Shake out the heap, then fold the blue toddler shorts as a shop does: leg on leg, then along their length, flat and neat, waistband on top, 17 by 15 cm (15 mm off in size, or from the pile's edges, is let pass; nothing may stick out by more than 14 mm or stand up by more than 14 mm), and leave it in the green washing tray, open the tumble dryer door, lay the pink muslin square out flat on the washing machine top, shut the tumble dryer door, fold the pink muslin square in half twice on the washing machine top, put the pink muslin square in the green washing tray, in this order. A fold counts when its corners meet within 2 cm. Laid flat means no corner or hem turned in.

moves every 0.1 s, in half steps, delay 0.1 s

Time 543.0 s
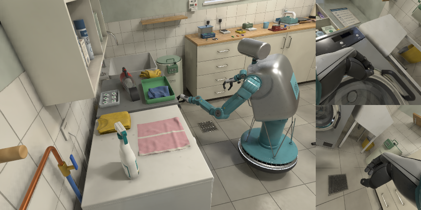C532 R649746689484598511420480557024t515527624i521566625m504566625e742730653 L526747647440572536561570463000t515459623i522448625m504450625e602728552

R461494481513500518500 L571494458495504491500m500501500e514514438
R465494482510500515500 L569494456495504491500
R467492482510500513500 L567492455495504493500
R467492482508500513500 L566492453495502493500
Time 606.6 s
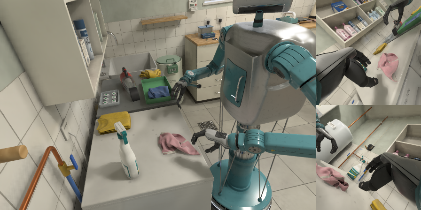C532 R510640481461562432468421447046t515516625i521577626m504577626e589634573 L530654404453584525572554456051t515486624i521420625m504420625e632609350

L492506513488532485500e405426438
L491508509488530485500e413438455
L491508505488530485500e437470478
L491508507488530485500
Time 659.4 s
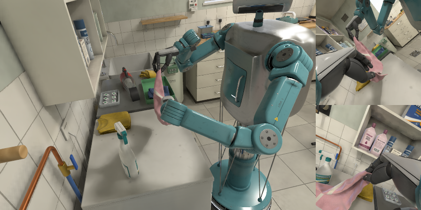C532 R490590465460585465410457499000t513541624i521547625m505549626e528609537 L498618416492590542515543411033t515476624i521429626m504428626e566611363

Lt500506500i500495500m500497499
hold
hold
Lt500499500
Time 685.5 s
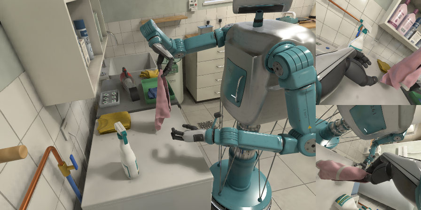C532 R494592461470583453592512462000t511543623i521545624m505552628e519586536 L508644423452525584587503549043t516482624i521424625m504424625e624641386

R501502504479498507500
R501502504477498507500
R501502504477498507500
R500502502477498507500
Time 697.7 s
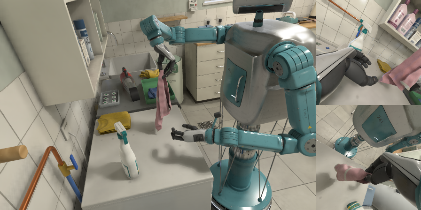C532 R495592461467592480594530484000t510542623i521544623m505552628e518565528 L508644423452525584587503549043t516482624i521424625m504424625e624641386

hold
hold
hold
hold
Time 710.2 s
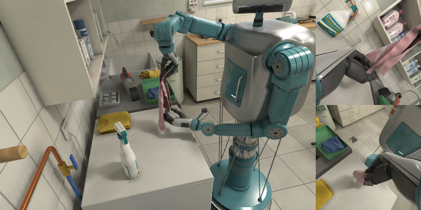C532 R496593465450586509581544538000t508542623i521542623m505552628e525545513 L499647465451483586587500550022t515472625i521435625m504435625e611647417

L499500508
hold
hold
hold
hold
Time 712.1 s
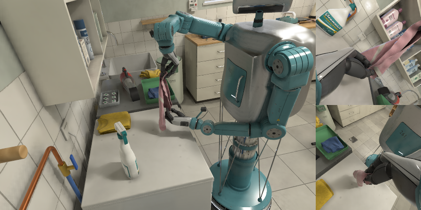C532 R496593465449586509581544538000t508542623i521542623m505552628e525546513 L499647467451483586587500550000t515459625i521445626m504448626e610647417

Lt500494499i500506499m500505499
Lt500497499i500507498m500505499
Lt500491497i499508498m500505498
Lt501477492i498516494m501508496
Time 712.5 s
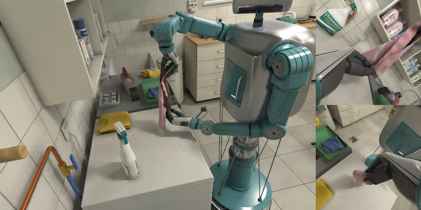C532 R496593465449586509581544538000t508542623i521542623m505552628e525546513 L499647467451483586587500550000t516460626i522447626m504451626e610647417

Lt503465485i497522490m501511494
Lt504461482i496525488m501512493
L500500500500500500500
L500502500
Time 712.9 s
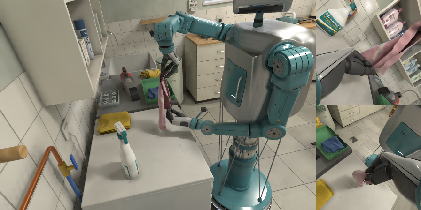C532 R496593465449586509581544538000t508542623i521542623m505552628e525546513 L499647467451483585587501550000t516457626i522448626m506455624e610647418

hold
hold
hold
hold
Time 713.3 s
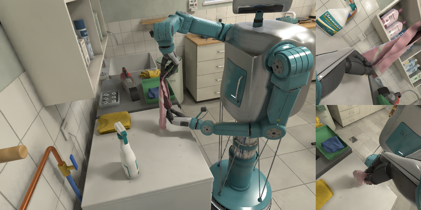C532 R496593465450586509581544538000t508542623i521542623m505552628e525546513 L499647467451483586587500549000t516457626i522448626m505455624e610647417

hold
hold
hold
hold
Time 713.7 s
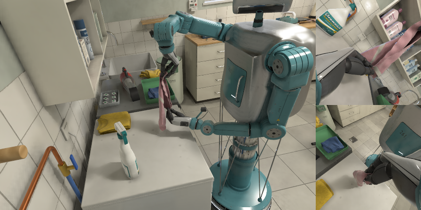C532 R496593465449586509581544538000t508542623i521542623m505552628e525546513 L499647467451483586587501549000t516457626i522448626m505455624e610647417

hold
L500500500500504500500
R500500500498500498500 L500500500498510500500
L498498498498516500500
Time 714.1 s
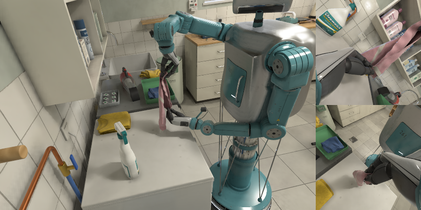C532 R496593465450586509581544538000t508542623i521542623m505552628e525546513 L499647467453483587588501548000t516457626i522448626m505455624e609647414

R500500500498500498500 L495498497498520498500e473500447
Re505488503 L495496497496524499500
R500500502498500498500 L497496496494526499500
R500498502498500498500 L497496496494528499500e453486434
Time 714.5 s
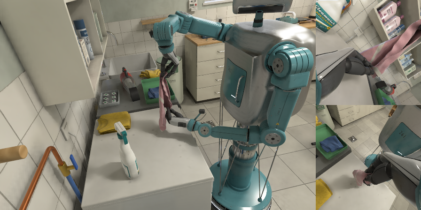C532 R496593465450587507582544538000t508542623i521542623m505552628e525544513 L499646467467485593594501534000t516457625i522448626m505455624e602646402

R500500500496502499500e503490506 L495498495496530499500
R500500502496502499500 L495496497496530501500
L495496495494530501500e451480454
R500500502498500498500 L497496494494528499500
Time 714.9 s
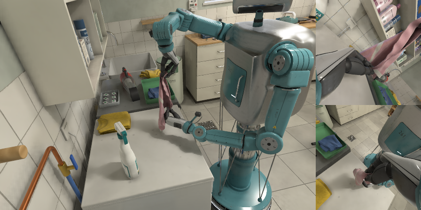C532 R496593465451587505582544536000t508542623i521542623m505552628e525543515 L499646466487488598599502513000t516457625i523447626m505455624e591642391

R498500502497500496500 L495494495496528499500e456480472
R498500502495502497500 L495494495496530499500
R500500502 L495496497494530499500
R500500502498500498500 L495496495494528501500
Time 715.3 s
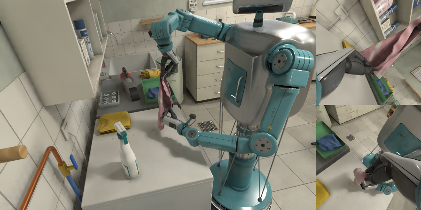C532 R496593466453588504584543534000t508542623i521542623m505552628e525543516 L499645465508492599600501492000t516456625i523447626m505455624e582637386

R500500502498500498500 L497494494494528501500
R500500502496500499500 L497494494494528499500
R501498504494502499500 L497494494490526501500
R501498506491502495500 L497492492485520506500
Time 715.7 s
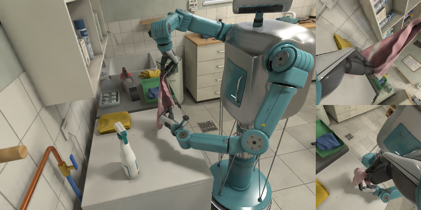C532 R496593466454589502584543533000t508542623i521542623m505552628e524544518 L499644464527496596596500472000t516456625i523447626m505455624e572632384

R501496508487504494500 L498490488479514511500
R499496508485504494500 L498488484478512513500
R499496510485504494500 L498488482476512513500
R502496512485504492500 L497486480476510513500
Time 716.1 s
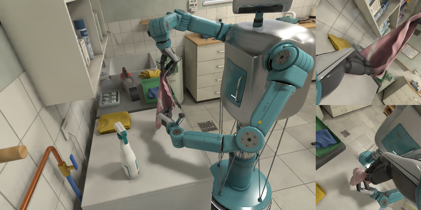C532 R496592467457590495586542527000t508543623i521542623m505551628e523545524 L499643461537512592592503462000t516456625i523447626m505455624e567626379

R500494514485504492500 L499486478476510513500
R500494514485502492500e499500534 L499486478476510513500
R500496514485502494500 L499486478476512513500
R498496514485504494500 L499484478476512513500
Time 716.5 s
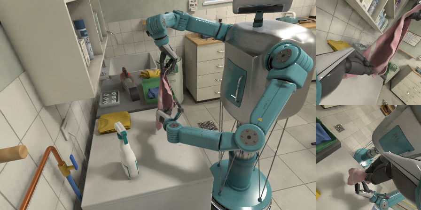C532 R496591470462591486589540521000t508543623i521542623m505551628e522545531 L499641456542532585589504455000t516456625i523447626m505455624e564619373

R498498514485504492500 L499482476476510513500
R498500514481504493500 L503482475478502515500
R498502514477504491500 L504478473480496517500
R496502517477506491500 L506476471480492517500
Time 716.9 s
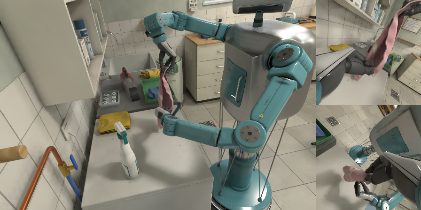C532 R496591472466591475592538513000t508543623i521542623m505551628e522548540 L499638451541550576587505450000t516455625i523447626m505455624e563612366

R496504517477506491500 L506472469480490517500
R494506515477504491500 L508470469482488517500e520456453
R496506515477504491500 L508468471484488516500
R496506515477504493500 L506468471484490514500
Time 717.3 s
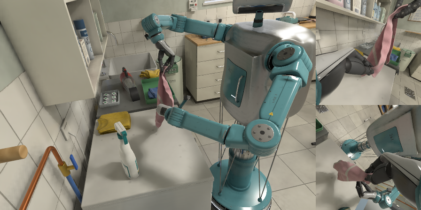C532 R495592475471587461594533504000t509543623i521542623m505551628e522554549 L500632444528565571589509456000t516455625i523447627m505456624e567604357

R496506515477504493500 L506470473482490515500
R496508513479504493500 L507466475482490515500
R495510511479504493500 L507466477482490515500
R497510508477502493500 L505468479482486513500
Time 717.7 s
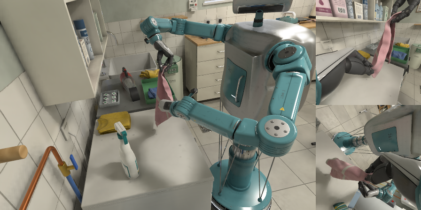C532 R495593477474581448596528496000t509543623i521542623m505551628e523560557 L501626438515576564591514462000t516455625i523447626m505456624e571596351

R497508508477500495500 L506470481483482510500
R497510506480496499500 L506472483485480508500
R499510506482494500500 L506474485485478506500
R499512504484494500500 L504472487485476506500
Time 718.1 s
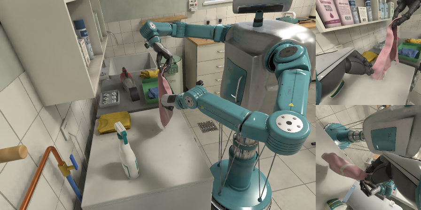C532 R494595478476573436597525493000t509543623i521542623m505551628e524566562 L502620434502583555595517472000t516455625i523447626m505456624e574591347

R499512504484494502500 L502472488487474506500
R499516504482494502500 L503472490487474506500
R499516504482494500500 L505472489484476504500
R497516505482494500500 L505470491484476504500
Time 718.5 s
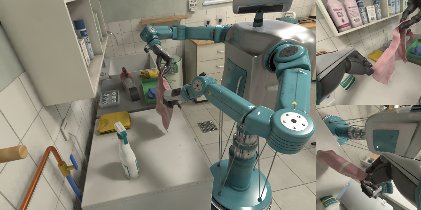C532 R494597479479564426597525494000t509543623i521542623m505551628e526571565 L502615431489588545598519488000t516455625i523447627m505456623e573590347

R497518505484494500500 L503472492485474506500
R499518504484494500500 L503470492487474506500
R500518502482494502500 L503470492486476504500m500507496
R500518502484496502500 L503472494486478504500
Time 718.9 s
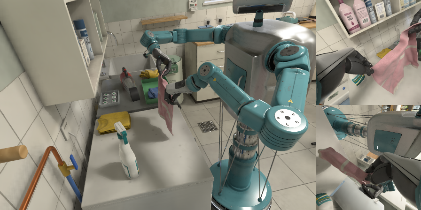C532 R494601479482555418597525495000t509544623i521542623m505552628e527577567 L502608429478592533597522504000t517455625i523447627m505457623e568588350

R498516502486496502500 L501478496488480504500
R498512502490496499500 L502484498490486503500i496526487
R500508500494496499500e502520498 L502488498494490503500
R500504498496498501500 L502494500496494501500
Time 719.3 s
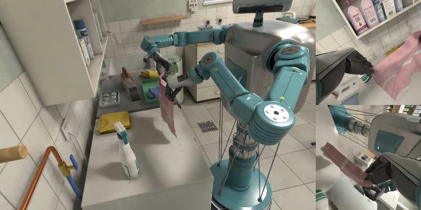C532 R493603480484547413597525496000t509544623i521542623m505552628e528581568 L502604427472593523596525514000t516455625i522446627m505458623e563586353

hold
hold
R500500502
hold
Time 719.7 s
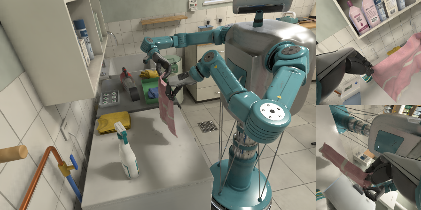C532 R493604479484546413597525496000t508544623i521542623m505552628e528582568 L502603428471593521595526516000t516454625i522446627m505458623e562586354

hold
hold
hold
hold
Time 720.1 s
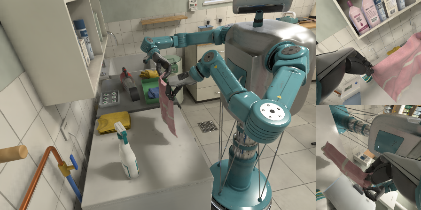C532 R493604480484546413597525496000t508544623i521542623m505552628e528582568 L502603428471593521595526516000t516454625i522446627m505458623e562586354

hold
hold
hold
hold
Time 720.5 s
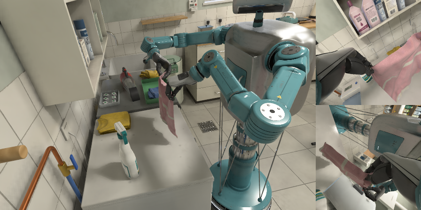C532 R493604480484546413597525496000t508544623i521542623m505552628e528582568 L502603427471593521595526516000t516454625i522446627m505458623e562586354

hold
hold
B500502505
B500505517
B500510533
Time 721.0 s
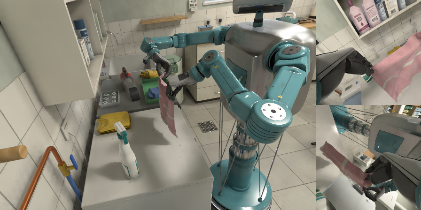C532 R493604477486546412597525498000t508544623i521542623m505552628e526582565 L504603425471593521595526518000t516454625i522446627m504458623e564586352

L499500496 B500516548
Le501492496 B500520559
B500521565
B500522568
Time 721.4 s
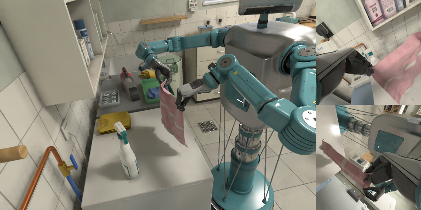C532 R496604448501546411596525514000t508544623i521542623m505552628e513582541 L514603399468593516591526534000t516454625i522446627m505458623e587585337

B500521566
B500519560
B500515549
B500511535
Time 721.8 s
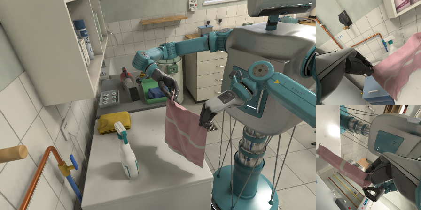C532 R504604419517546413592525531000t508544622i521542623m505552628e504582514 L531604373465593510583526549000t516454625i522446627m504458623e613585326

B500506519
hold
hold
hold
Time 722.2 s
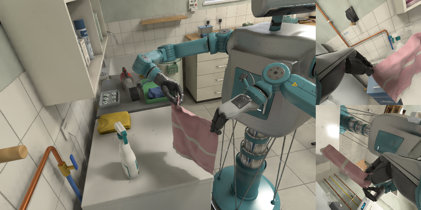C532 R505604414520546413590525534000t508544622i521542623m505552628e502582509 L534603370465593509581526552000t516454625i522446627m504458623e618585325

hold
hold
hold
hold
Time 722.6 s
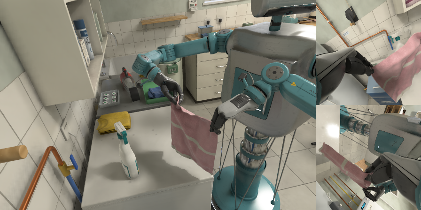C532 R505604414520546413590525534000t508544622i521542623m505552628e502582509 L534603370465593508581526552000t516454625i522446627m504458623e618585325

hold
R505502507500502500500 L499500504500502500500
R510504517500506498500e506514527 L497500510500506500500
R516508528500512498500e510522543 L495500521500512498500
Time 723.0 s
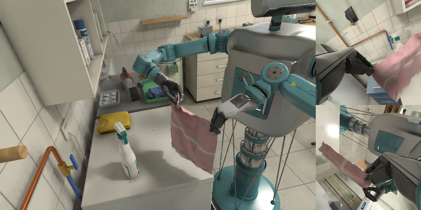C532 R506604416518546413591525532000t508544622i521542623m505552628e503583511 L534603371465593509582526551000t516454625i522446627m504458623e617585325

R519510538500514498500 L494502527502516498500
R522512545500518498500 L492502531502518498500
R527514551499520496500 L490502534502520498500
R529516553499520496500 L489500536500520498500
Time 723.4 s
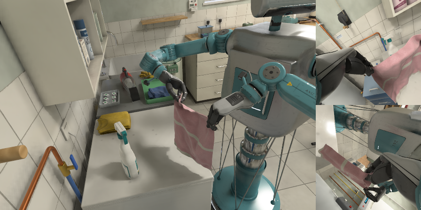C532 R511606425508546411595524520000t508544622i521542623m505552628e507586526 L532604377469594514589524540000t516454625i522446627m504458623e615586326

R529514553499520496500 L489502538500520498500
R529514553499520496500 L491502538502522498500
R529514553499520496500 L491502536502522498500
R527514547500518498500 L492500533502520498500
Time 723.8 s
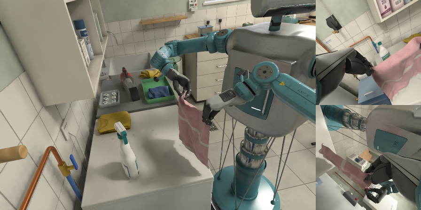C532 R516609436495545411597522505000t508544622i521542623m505552628e515584542 L530604385473594519594522526000t516454625i522446627m504458623e611586328

R524512541500516498500 L492500529502516498500
R516510532500512498500 L493502521500512500500
R511506521500508498500 L496502515500510500500
R506504511
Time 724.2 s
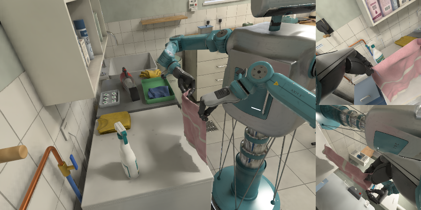C532 R520611443487545412598521496000t508544622i521542622m505553628e522581552 L529605390475594522596521517000t516454625i522446627m504457623e609587329

L498500502
R500500500
L500500500
hold
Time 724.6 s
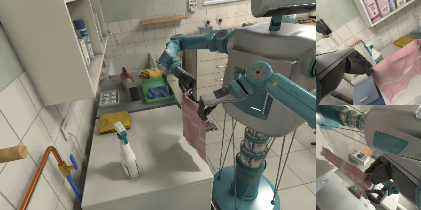C532 R520612443487545412598520496000t508544622i521542622m505553628e522581552 L529605391476594522596521516000t516454625i522446627m504457623e608587329

hold
hold
hold
hold
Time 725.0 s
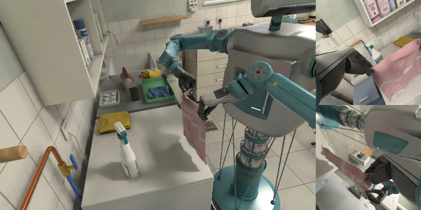C532 R520612443487545412598520496000t508544622i521542622m505553628e522581552 L529605391476594522596521516000t516454625i522446627m504457623e608587329

hold
hold
hold
hold
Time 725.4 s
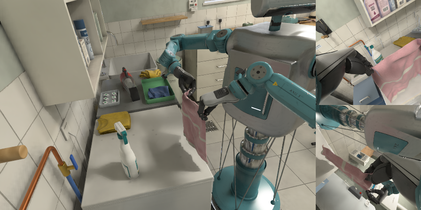C532 R520612443487545412598520496000t508544622i521542622m505553628e522581552 L529605391476594522596521516000t516454625i522446627m504457623e608587329

hold
hold
hold
hold
hold
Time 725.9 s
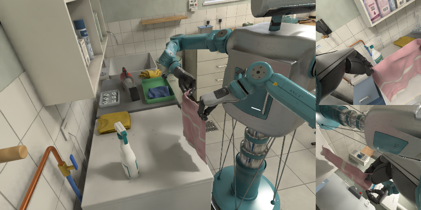C532 R520612443487545412598520496000t508544622i521542622m505553628e522581552 L529605391476594522596521516000t516454625i522446627m504457623e608587329

hold
R500508500 L500506500
R500520500 L498516500
R496532501 L496526499
R492540499 L494534497
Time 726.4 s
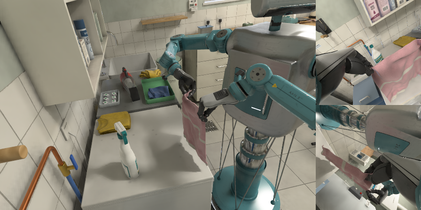C532 R520615443487545412598520496000t508544622i521542622m505553628e522582552 L529607391476594522596521516000t516454625i522446627m504457623e609588329

R488548498 L487542496500500498500e503514504
R479552497 L479546497501500496500
R467548494 L465542495501500494500
R457540494500502500500e487514482 L455538492501500494500
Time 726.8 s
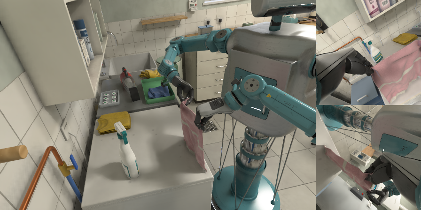C532 R515625442487545412598520496000t508544622i521542622m505553628e521586550 L524616390478595523597518517000t516454625i522446627m504457623e608592330

R453534492 L450534491501500494500
R451532493 L450534491501500494500
R453536492502502500500 L453534492501500494500
R455538492502504502500 L453536492
